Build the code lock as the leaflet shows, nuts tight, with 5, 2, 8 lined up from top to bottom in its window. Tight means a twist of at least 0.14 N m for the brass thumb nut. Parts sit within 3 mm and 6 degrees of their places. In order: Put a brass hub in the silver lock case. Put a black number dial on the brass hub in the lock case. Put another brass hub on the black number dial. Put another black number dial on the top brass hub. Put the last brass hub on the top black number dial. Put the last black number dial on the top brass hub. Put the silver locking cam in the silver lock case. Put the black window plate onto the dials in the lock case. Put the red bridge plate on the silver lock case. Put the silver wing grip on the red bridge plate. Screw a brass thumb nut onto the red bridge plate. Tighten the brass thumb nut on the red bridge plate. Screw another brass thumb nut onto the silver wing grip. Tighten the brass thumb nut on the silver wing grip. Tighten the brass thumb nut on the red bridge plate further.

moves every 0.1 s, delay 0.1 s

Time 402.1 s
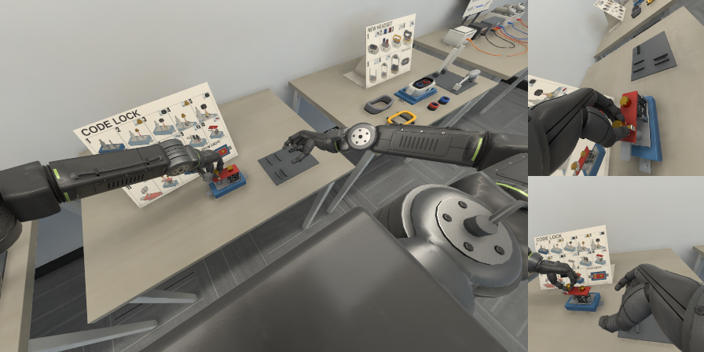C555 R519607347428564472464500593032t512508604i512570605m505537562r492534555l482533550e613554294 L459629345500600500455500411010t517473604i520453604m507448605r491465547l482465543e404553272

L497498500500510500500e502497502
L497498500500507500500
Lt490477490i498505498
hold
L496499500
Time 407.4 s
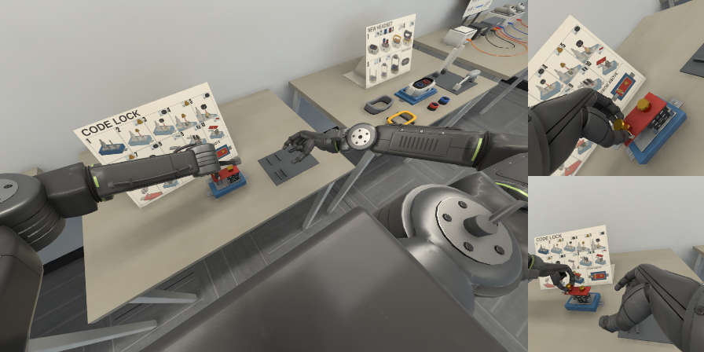C555 R519607347429564472464500593032t512508604i512570605m505537562r492534555l482533550e613554293 L458628345500600500536500407018t513478605i520449606m505447606r492466556l482467551e412560276

L500500498500503500500t501483495i499505498m500508497r500500498l500500498e499495500
L500500498501510500500t503474490i498510495m499513494r500500497
L500500499501516500500t502480493i498509496m499511495l501500498
L499499499500519500500t502480493m500511495r500500498l501499498
L499499499500519500500r500500498
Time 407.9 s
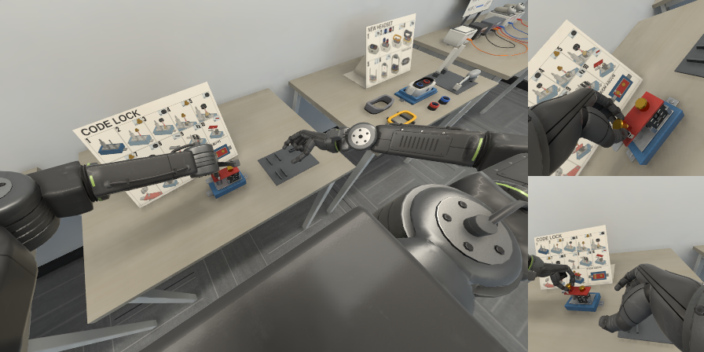C555 R519607347429564472464500593032t512508604i512570605m505537562r492534555l482533550e613554293 L458628345500600500525500403013t514474604i520450605m504448605r492466553l482467548e409558275

L499499499500519500500t500478492i498510497m500512495r500500498l500500498
L500499499500518500500t498481493i499509497m499510496r500500498l500500498
L500499499500517500500t497480493r500500498
L500499498500516500500t497477491i498511496m500511496r500500498l500500498
L500499498500515499500t497474489i497512495m501512495r500500498e495495497
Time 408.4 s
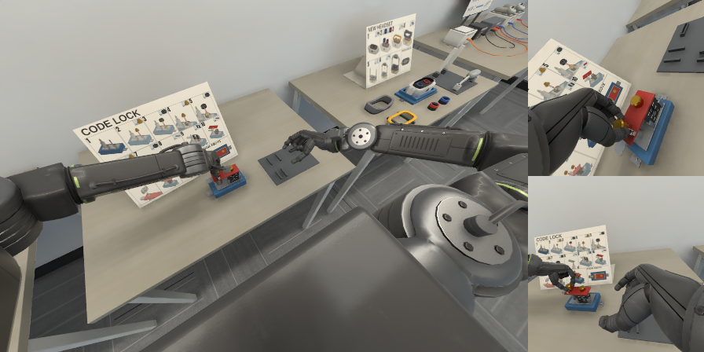C555 R519607347429564472464500593032t512508604i512570605m505537562r492534555l482533550e614554293 L458628345499600500500500400012t516474604i520450605m504449605r492466550l482467546e406556273

L500499498501515499500i497513495m501512494r500499498l500499498
L500499498500514500500
L501499498500514500500t495474488
L501499498500515500500
L501499498500515499500t492474488i498514494r499499499l500499499
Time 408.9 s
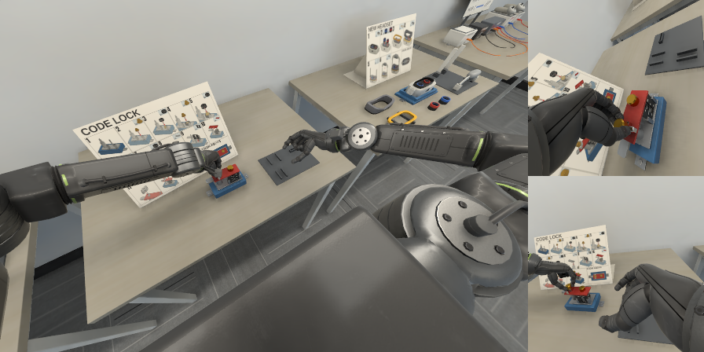C555 R519607347429564472464500593032t512508604i512570605m505537562r492534555l482533550e614554293 L458628345499600500480500402012t519474604i519449605m505450605r492465548l482466543e405554272

L501499498500515499500e500491500
L501499498500515500500
L501499498500515500500t491474488r500499499
L501499498500514500500
L500499498500514500500t490474488e498503498
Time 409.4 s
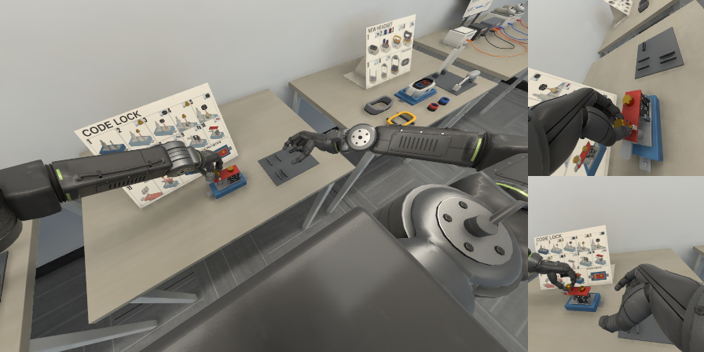C555 R519608347429564472464500593032t512508604i512570605m505537562r492534555l482533550e614555293 L458629345500600500461500408012t519474604i519449605m505450605r491464547l482465543e405553272

L500499498500512500500
L500499498500509500500t488474488
L500499498
hold
hold
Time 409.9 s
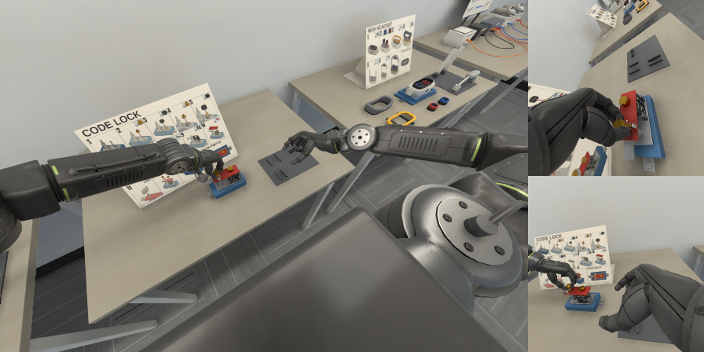C555 R519608347429564472464500593032t512508604i512570605m505537562r492534555l482533550e613555293 L458629345500600501450500414012t518474604i519449605m505449605r491464547l482465543e404554272

hold
Lt493479492i499510497m500509496
Lt496493498i500503499m500503499
Lt500501500i500499500m500499500
Lt500501500
Lt499502500i499498500m500498500
Lt499502500i500498500m500498500
Lt498505500i500494500m500493500r500501501l500501501
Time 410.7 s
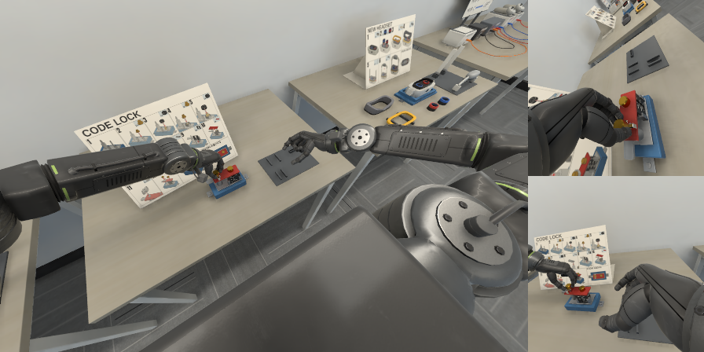C555 R519608347429564472464500593032t512508604i512570605m505537562r492534555l482533550e613555293 L458629345500600501449500414017t519476604i519447605m505447605r491464547l482465543e404554272

Lt496506500m500492500
Lt495504500i501496500r500502505l500502504
Lt496501500i501498500m500498500r500501504
Ll501501505
Lr500500502
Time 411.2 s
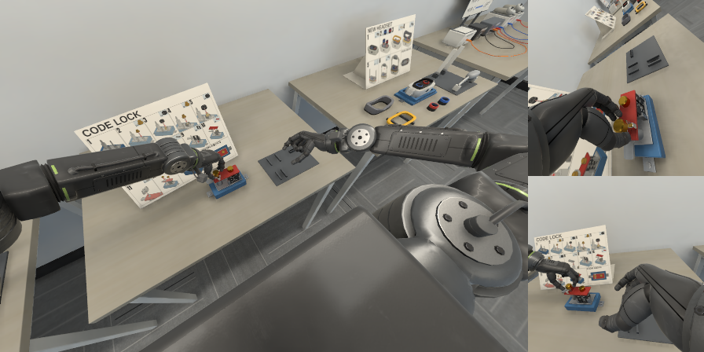C555 R519608347429564472464500593032t512508604i512570605m505537562r492534555l482533550e613555294 L458629345500600500449500414029t514481605i520441605m505440605r492466551l481467546e404554272

Ll501500503
Lr500500502
hold
Lr500500502
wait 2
L500489498t499505500i500494500m500495500r500500501
L499478497500499499500t499508500i500491500m500492500
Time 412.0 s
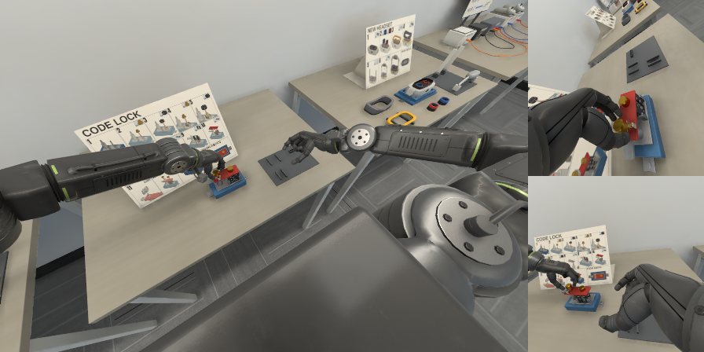C555 R519608347429564472464500593032t512508604i512570605m505537562r492534555l482533550e613555294 L458629345500600500449500414028t513481605i520441605m505440605r492466555l482467550e404553272

L498467493499495497500
L496464486499490494500t500505500
L493469476498482490500
L490479467497475486500
L488485462496471483500
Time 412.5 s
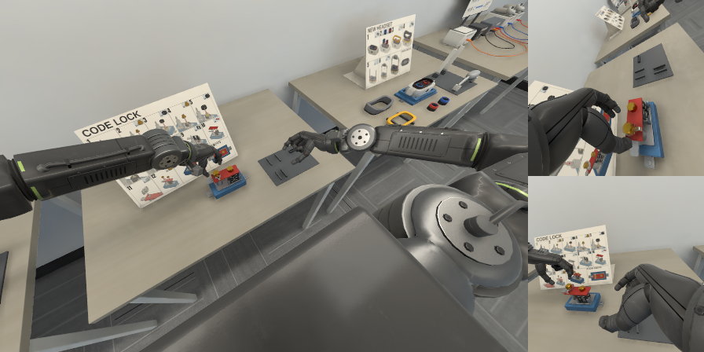C555 R519608347429564472464500593032t512508604i512570605m505537562r492534555l482533550e613555293 L457618340507600500461502408045t513489605i520432605m505432605r492466555l482467550e397548265

L488489460496469482500
L488490461497469482500
L489491462497471483500
L491493468497476486500
L493495475498481489500e487508477
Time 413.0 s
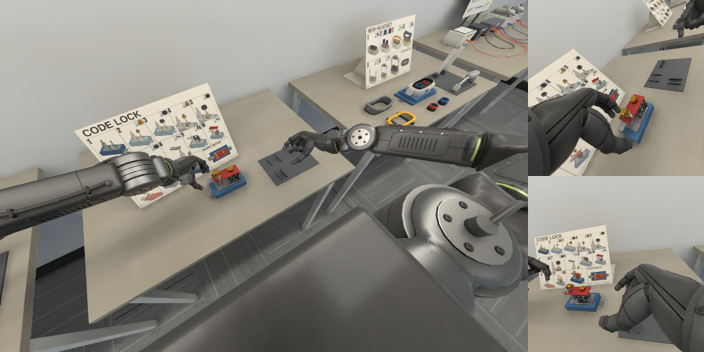C555 R519608347429564472464500593032t512508604i512570605m505537562r492534555l482533550e614555294 L453613326530595503503503400045t513489605i520432605m505432605r492466555l482467550e385555249

L496497485e493504487
L498498492499494497500
hold
hold
hold
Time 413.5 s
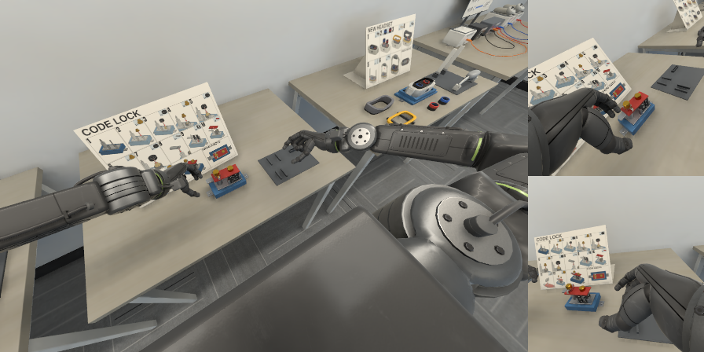C555 R519607347429564472464500593032t512508604i512570605m505537562r492534555l482533550e614555293 L452611321537593506516500401045t513489605i520432605m505432605r492466555l482467550e383555246

L504504506499499503500t500496500i500503500m500503500
L509508515499498506500t500494500i500505500m500505500
L516512525498497509500t500494500i500505500m500505500
L519514531498496511500t500495500i500505500m500505500
L521515534498495512500t500494499m500503499
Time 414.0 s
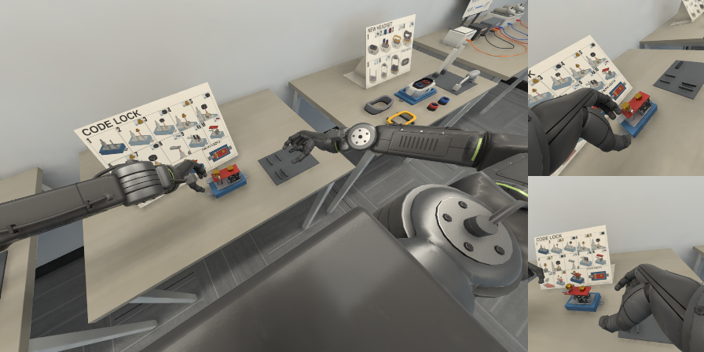C555 R519607347429564472464500593032t512508604i512570605m505537562r492534555l482533550e614555294 L456615328529596505519499402034t513483605i520437605m505438605r492466555l482467550e389556256

L522516535498495512500t500499500m500502500e541503546
L522516535498495513500t500494499i500503499m500504499e544502544
L522516535498495513500t500501500i500501500m500500501e548502542
L522516535498495513500m500499500
L521516534498495513500
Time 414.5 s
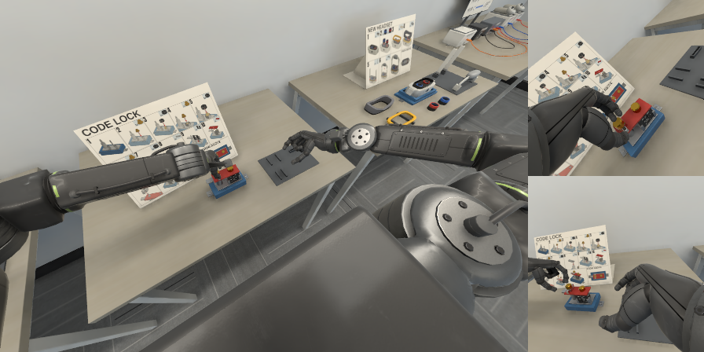C555 R519608347429564472464500593032t512508604i512570605m505537562r492534555l482533550e613555293 L464622342512599502526499403028t513480604i520440605m505440605r492466555l482467550e407558273

L519514530498496511500i500499500
L515511524499497509500
L509506515e526512512
L504503507500499503500e513514504
hold
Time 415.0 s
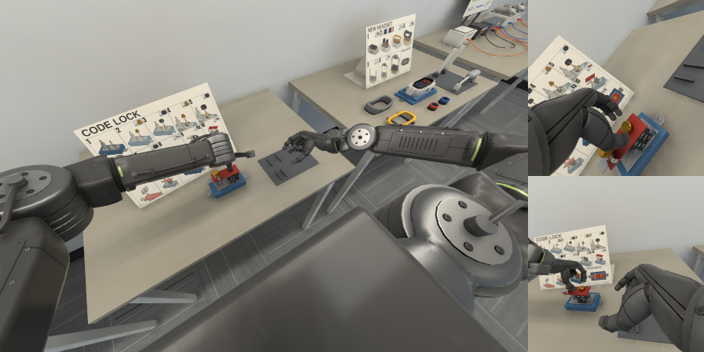C555 R519608347429564472464500593032t512508604i512570605m505537562r492534555l482533550e613554293 L469626352500600500530499405030t513481604i520439605m505439605r492466555l482467550e420562280

hold
hold
hold
hold
L500505499
L500510499e503512499
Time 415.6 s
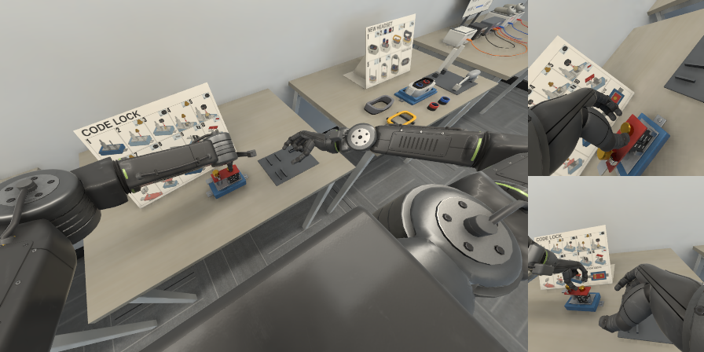C555 R519608347429564472464500593032t512508604i512570605m505537562r492534555l482533550e613554293 L469627352500600500530500405030t513481604i520439605m505439605r492466555l482467550e420563280

L500514499e504518498
L500514499e503518497
L500510498e503514498
Le502508499
hold
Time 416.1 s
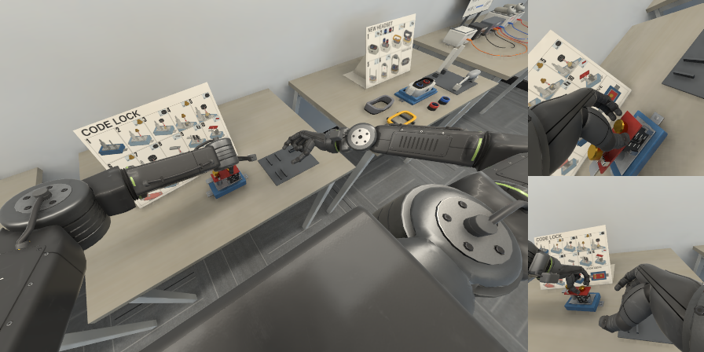C555 R519607347429564472464500593032t512508604i512570605m505537562r492534555l482533550e613554293 L469632352500600500530500405030t513481604i520439605m505439605r492466555l482467550e421569279

hold
Lt500498500i500502500m500502500
Lt500496500i500504500m500504500
Li500504500m500504500
Lt500496500i500505500m500504500
Lt500497500i500505500m500504500
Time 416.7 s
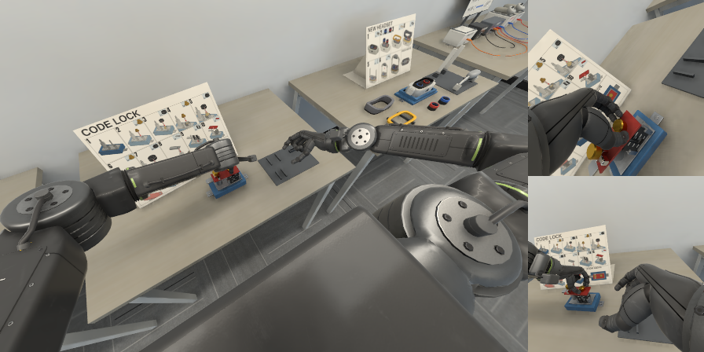C555 R519607347429564472464500593032t512508604i512570605m505537562r492534555l482533550e613554293 L469632352500600500530500405022t513478604i520443605m505443605r492466555l482467550e421569279

Lt500497500i500505500m500504500
Lt500502500i500505500m500504500
L499500499t500502500i500505500m500499500
Li500505500m500499500
Lt500494499i499502499m500503499
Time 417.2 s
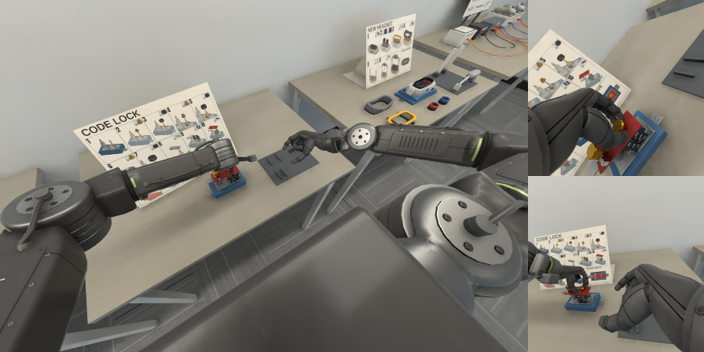C555 R519607347429564472464500593032t512508604i512570605m505537562r492534555l482533550e613554293 L469632352500600500530500405019t513479604i520450606m505445605r492466555l482467550e421569279

Lt501484496i498506497m500508497r500500498l500500498
Lt502475491i498511495m499512495
Lt503474489i498513494m499513494r500500497
Lt502482494i499509497m500509497l501500498
Lr500500498
Li498508497r500500498l501500498
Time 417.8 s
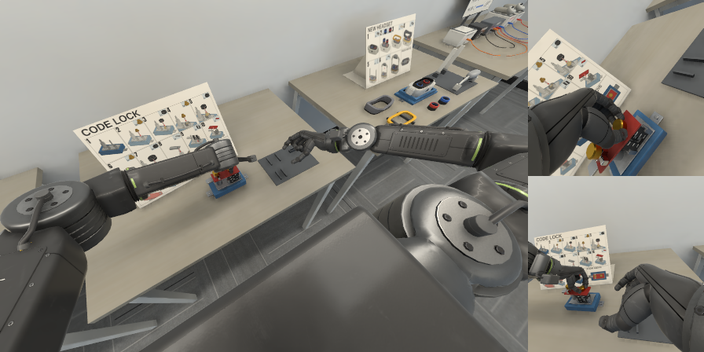C555 R519607347429564472464500593032t512508604i512570605m505537562r492534555l482533550e613554293 L469632352500600500530500405013t513475604i521451605m506448605r492466552l483467547e421569279

Lr500500498l500500498
hold
Lr500500498l500500498
L500499499501504500500
L500499499501510500500
L500499499500515500500m499509496r500499498l500499499
L499499499500517500500
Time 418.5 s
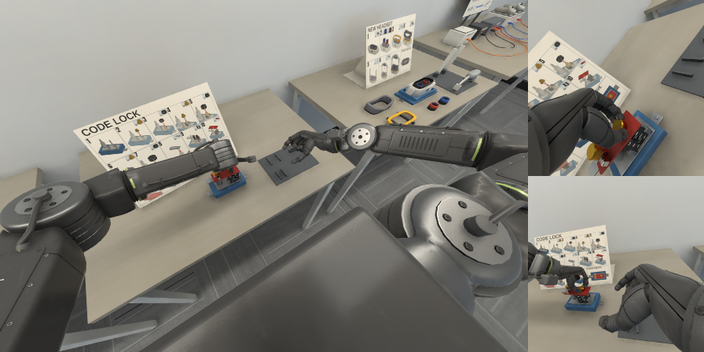C555 R519607347429564472464500593032t512508604i512570605m505537562r492534555l482533550e613554293 L469632352500600500524500403014t513475604i520451605m506447605r492466549l482467544e420569279

L499499499500517500500
L500499498500517500500t500481493r499499499l500499499
L499499498500516500500t500479492i498510497m500510496e493495498
L499499498500516500500t499477491i498510496m500510495
L500499498500515500500t499476490i498511495m500511495r500499500
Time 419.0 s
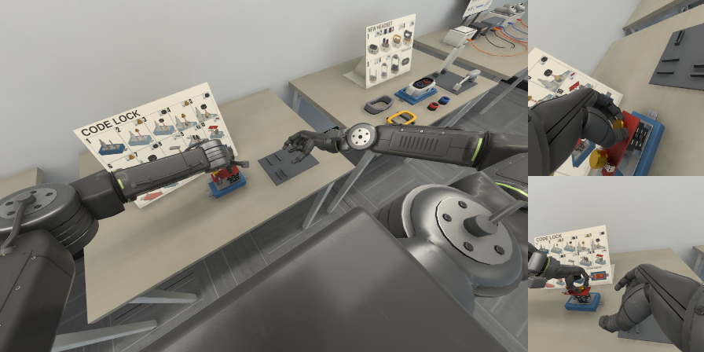C555 R519607347429564472464500593032t512508604i512570605m505537562r492534555l482533550e613554293 L469632352500600500501500400013t516475604i520451605m505449605r491465547l482465543e416567277

L500499498500515500500t498475490i498512495
L500499498500514500500t497476490
L500499499500514499500
L500499499500514499500
L500499499500514500500t495476490
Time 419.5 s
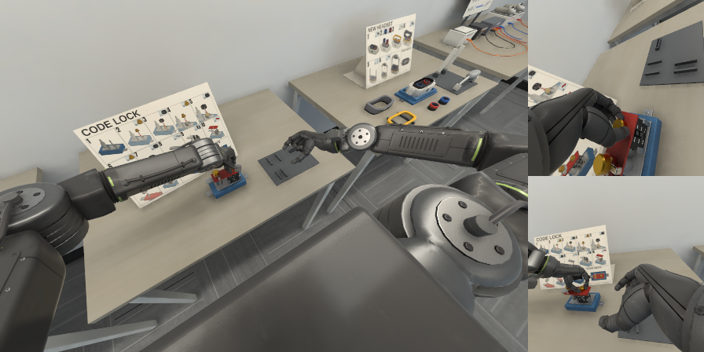C555 R519607347429564472464500593032t512508604i512570605m505537562r492534555l482533550e613554293 L469632352500600500481500402012t517474604i520451605m505449604r491464547l482465543e414566276

L500499498501514500500e498492501
L499499498501515500500
L499499498500515500500
L499499499500515500500t493477490
L499499499500512500500
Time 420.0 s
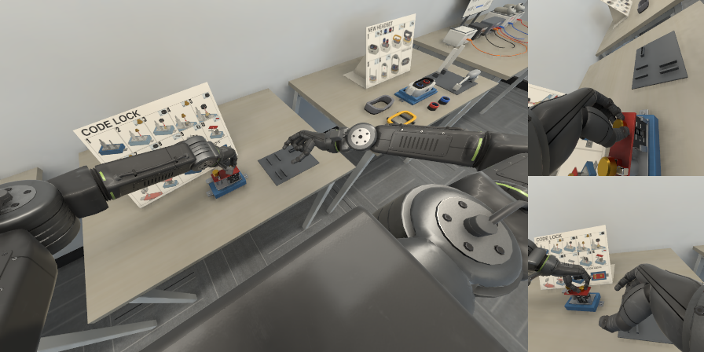C555 R519607347429564472464500593032t512508604i512570605m505537562r492534555l482533550e613554293 L469632352500600500461500408012t517474604i520451605m505449604r491464547l482465543e413564276

L499499499500509500500
hold
L499499499500503500500t492476490i498511496
hold
hold
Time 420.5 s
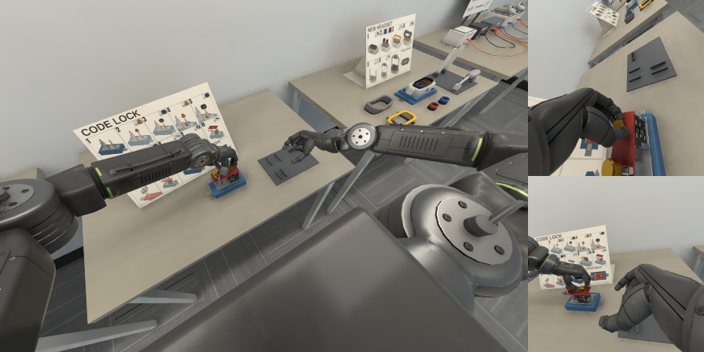C555 R519607347429564472464500593032t512508604i512570605m505537562r492534555l482533550e613554293 L469632352500600500452500412011t517474604i521451605m505449604r491464547l482465543e413564276

Lt491476489
L499499499
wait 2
Lt495488496i499504498m500506497
Lt501500500i500499500m500501500
Lt500501500m500499500
Lt500502500i500498500m500498500
Lt498502500i500498500m500498500
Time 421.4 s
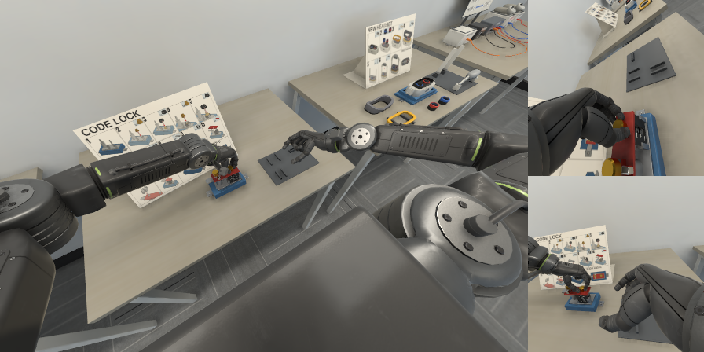C555 R519607347429564472464500593032t512508604i512570605m505537562r492534555l482533550e613554293 L469632352500600500452500412014t518475604i521450605m505448605r491464547l482465543e413564276

Lt498502500i500497500m500497500
Lt497507500i500491500m500494500r500500501l500501503
Lt496508500i499492500m500494500r500502505
Lt496506500r500501504l500501505
Ll501501504
